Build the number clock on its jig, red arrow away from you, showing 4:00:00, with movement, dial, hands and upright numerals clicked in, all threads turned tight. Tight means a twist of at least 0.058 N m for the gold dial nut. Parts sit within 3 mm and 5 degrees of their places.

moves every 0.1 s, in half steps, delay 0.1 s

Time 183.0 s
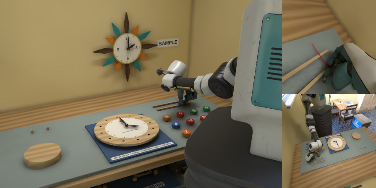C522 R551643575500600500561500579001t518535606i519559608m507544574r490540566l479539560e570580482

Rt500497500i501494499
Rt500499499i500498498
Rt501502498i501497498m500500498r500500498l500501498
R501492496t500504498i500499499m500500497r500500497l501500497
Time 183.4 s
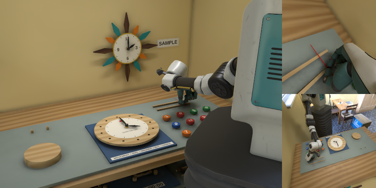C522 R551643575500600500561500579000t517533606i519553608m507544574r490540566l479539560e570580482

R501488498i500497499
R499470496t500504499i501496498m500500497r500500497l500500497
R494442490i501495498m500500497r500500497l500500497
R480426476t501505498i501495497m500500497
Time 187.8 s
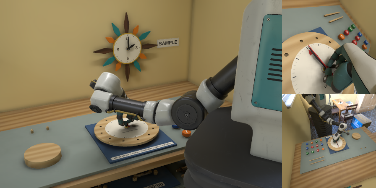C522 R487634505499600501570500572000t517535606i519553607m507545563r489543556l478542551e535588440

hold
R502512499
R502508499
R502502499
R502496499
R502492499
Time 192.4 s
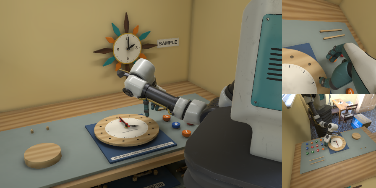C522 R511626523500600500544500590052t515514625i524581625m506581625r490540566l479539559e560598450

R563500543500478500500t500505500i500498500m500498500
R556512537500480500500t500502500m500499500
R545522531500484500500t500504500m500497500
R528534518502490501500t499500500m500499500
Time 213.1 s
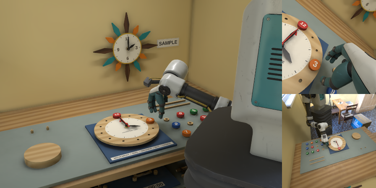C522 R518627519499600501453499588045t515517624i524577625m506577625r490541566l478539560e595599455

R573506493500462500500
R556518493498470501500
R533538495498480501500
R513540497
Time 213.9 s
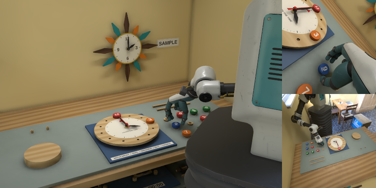C522 R535634518499600500428499570045t515517624i524577625m506577625r490541566l478539560e627579468

R500502500t500508500i500493500m500493500
R498516499t500512500i500488500m500488500
R496528501t500503500i500497500m500497500
R496522501t500505499i499498499m500498499r500500499l500500499
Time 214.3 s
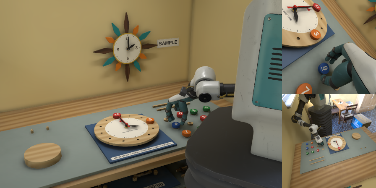C522 R535635518500600500428500570033t515523624i524571625m506571625r490541566l478539560e626580467

Rt500507499i499498499m500498499r500500497l501500497
Rt500509498
Rt500509498i500495499m500496499r500500497
Rt501509498i500495499m500495499r500500497l501500498
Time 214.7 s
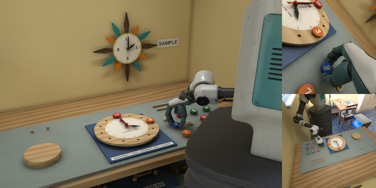C522 R535638518499600500428500570028t515526624i523569625m506569625r490541564l479539557e625583465

R499496498t501510498i499494499l501500498
R499490498r500500497l500500498
R497480497m500495498l500500498
R494454498r500501497l500500498
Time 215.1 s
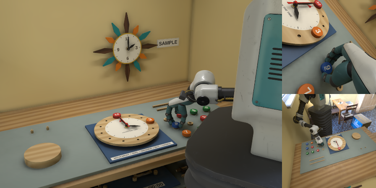C522 R535638518499600500428500570027t515527624i523569625m506569625r490540561l479539555e625583465

R485434496501496498500
R454438485501490498500r500501497l500501498
R420458473500484500500
R396478462498480499500
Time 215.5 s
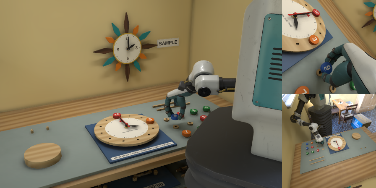C522 R532628517500600501426500568027t515526624i523568625m506568625r490541558l479540553e625578470

R386488462500478500500r500501499l500501499
R386496462500476500500
R388498462500476500500
R390498463500476500500
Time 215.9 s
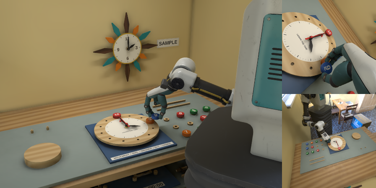C522 R511625510500600500418500557027t515526624i523568625m506568625r490542556l478541551e598598458

R390498463500478500500
R391498461500478500500
R392496461500478500500
R392496461500476500500
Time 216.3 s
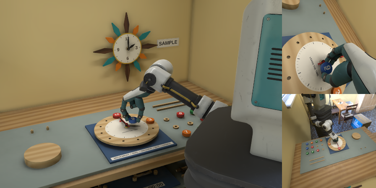C522 R489626503500600500410500543027t515526624i523568625m506568625r490542556l478541551e571602448

R394496462502478501500
R403498466502480501500
R421498471499484502500
R455498483499490502500
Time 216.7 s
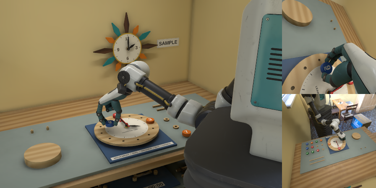C522 R468626496501600500404501529027t515526624i523568625m506568625r490542556l478541551e551597443

hold
hold
hold
hold
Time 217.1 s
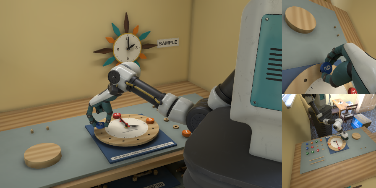C522 R462626494500600500403500524027t515526624i523568625m506568625r490542556l478541551e547595442

R501506496500502500500
R502518494500504500500
R504522495
R503518497502502501500
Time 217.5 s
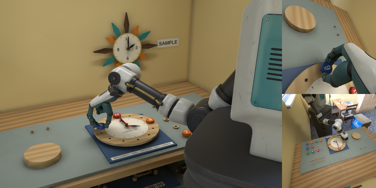C522 R463628494500600500403500525027t515526624i523568625m506568625r490542556l478541551e547595442

R501510498
R501506498
R501504498
R501506498
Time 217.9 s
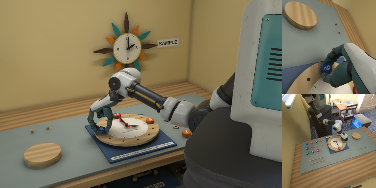C522 R463631494500600500404500526027t515526624i523568625m506568625r490542556l478541551e548596441

hold
hold
hold
Rt501508498i500496499m500496499r500501500
Rt500503500i500499500m500499500
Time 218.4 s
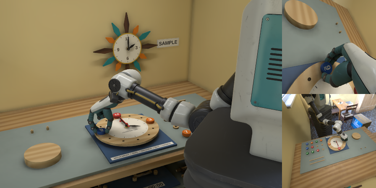C522 R463632494500600500404500526027t515526624i523568625m506568625r490542556l478541551e548596441

Rt500499500i500501500m500501500r500499500
Rt500497500i500503500m500503500r500499500
Rt500497500i500504500m500504500
hold
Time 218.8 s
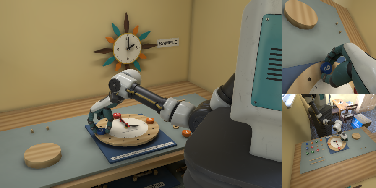C522 R463632494500600500404500526031t515524624i524570625m506570625r490542556l478541551e548596441

Rt500497500i500501500r500499502l500499502
Rr500499506l501498505
R501496496i500501500l500499504
R501492496
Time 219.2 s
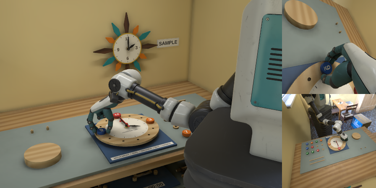C522 R463632494500600500404500526036t515521624i524573625m507573625r490541559l478540553e548596441

R501486496r500500502l500500502
R501478498r500500502
R501474498
Rr500500502l501500502
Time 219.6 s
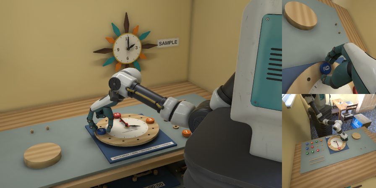C522 R463630494500600500404500526038t515521624i524574625m507573625r490541563l478539557e548596441

R501490498r500500502
hold
Rl500500501
hold
R510496494
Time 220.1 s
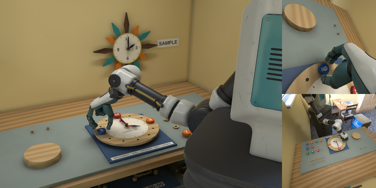C522 R463628494500600500404500526038t515521624i524574625m507573625r490541565l479539559e547596441

R526498489l500500501
R535498487
R530498490
R518500495
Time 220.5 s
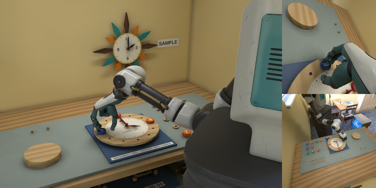C522 R467628493500600500404499526038t515521624i524574625m507573625r490541566l479539560e551598440

R507504496
R503510497
R501516496
R501520498
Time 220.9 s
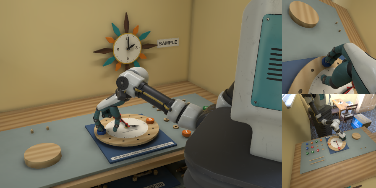C522 R469630493499600500404499526037t515521624i524573625m507573625r490541566l479539560e553599439

R503524497
R503524497m500502501
R505524497i500502501m500503501
R505512497
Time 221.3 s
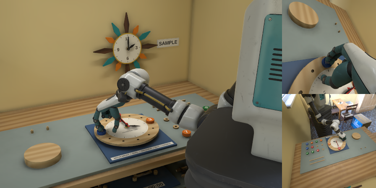C522 R468630493497600501404497526036t515521624i524572624m506571624r490541566l479539560e554599439

R505488497m500504502
R502478499i500502501
R499478498
Ri500499500m500499500
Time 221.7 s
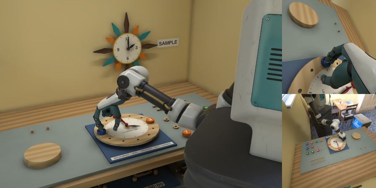C522 R469628493499600500404499526039t515521624i524574626m506575626r490541566l479539560e553599440

hold
Rm500498499
Rm500499499
hold
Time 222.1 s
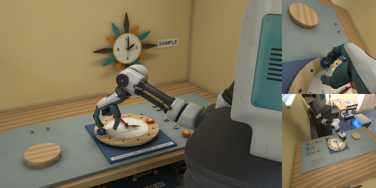C522 R469627492500600500404500526038t515521624i524573626m506573625r490541566l479539560e553598439

R516496501500492500500t500496500i500503500m500504500
R546492505500478500500
R578490510500464500500i500503500m500503500
R601492512500454500500
R609496512500448500500
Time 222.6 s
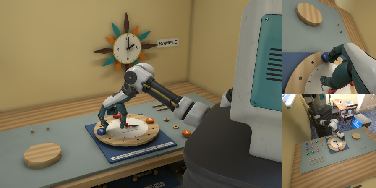C522 R477627494500600500401500514044t515517624i524576626m506577625r490541566l479539560e560600445

R613498511500446500500
R611496511498446499500
R612496509498446499500
R611496511498446499500
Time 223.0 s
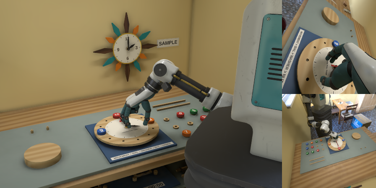C522 R498627496500600501402500479045t515517624i524577626m506577625r490541566l479539560e586597461

R611496511498446499500
R611496513498446499500
R611496513498446499500
R609500512498448499500
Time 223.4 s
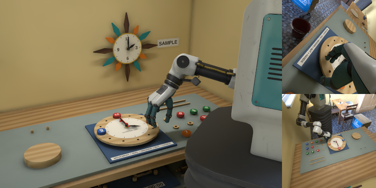C522 R520626499500600501417500445045t515517624i524577626m506577625r490541566l479539560e610580478

R607504512500448500500
R587518510500458500500
R552538506500474500500
R523542500498488499500
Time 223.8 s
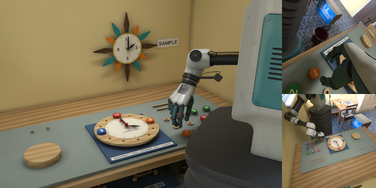C522 R541628501499600501439500420045t515517624i524577626m506577625r490541566l479539560e621559488

hold
R500504500
hold
hold
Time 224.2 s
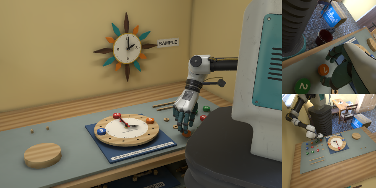C522 R544634501499600500444500417045t515517624i524577626m506577625r490541566l479539560e621564486

R498516499t500506500i500493500m500494500
R496530501t500512500i500488500m500488500
R496528499501502498500t500509500i500491500m500491500
Ri500498499m500498499l500500499
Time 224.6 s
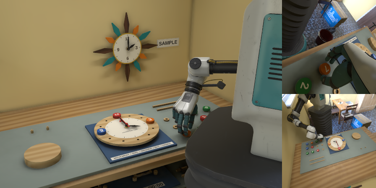C522 R543637502499600500444500417035t515522624i524571626m506572625r490541566l479539560e619569483

Rt501508498i499498499m500499499r500500497l500500497
Rt501511497i499496498m500497498l501500497
hold
Ri499493499m500495499r500500497l501501498
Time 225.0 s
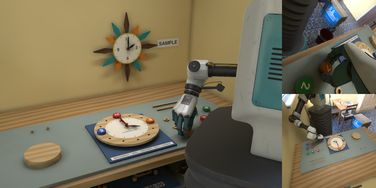C522 R543639502500600500443500418028t515526624i524569625m506569625r490541563l479539557e619570482

R498492499l501500498
R498480499r499500497l500500498
R496456499r499500497l500500498
R489434495
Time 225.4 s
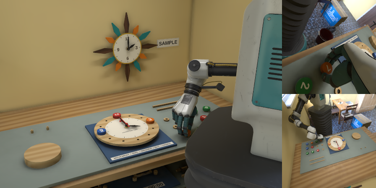C522 R543637502500600500443500418027t515526624i523568625m506568625r490541561l479540555e619569483

R459436482t501510498i500495498r500501497l500501498
R427454471
R403476462
R394490462i499495499r500501499l500501498
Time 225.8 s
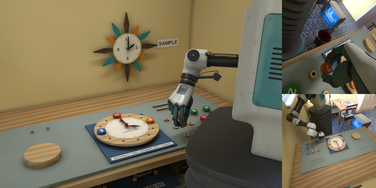C522 R536627499500600500443500418027t515526624i524568625m507568625r490541558l478541553e617568485

R391496459
R391498459
R393498459r500501499
R393498459
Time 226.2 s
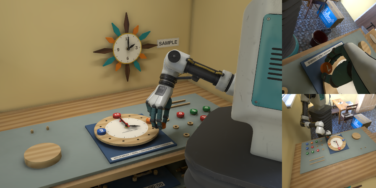C522 R515626492500600500443500418027t515526624i524568625m507568625r490542557l478542551e593589473

R393496459
R397496460
R406498463
R422498468
